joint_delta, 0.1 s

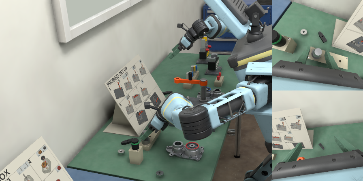R joints 123 67 -86 123 -117 69 54, 552 -288 252, 73 10 -68, 13 -99 0, 110. L joints 112 62 -105 126 -142 68 83, 523 280 68, 64 5 -76, 7 -100 0, 50. Torso joints 430. Base. Camera 2 1559 902, 36 -84 -41, -93 -36 -8

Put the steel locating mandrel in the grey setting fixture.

L498501500502498500502464 B500500500
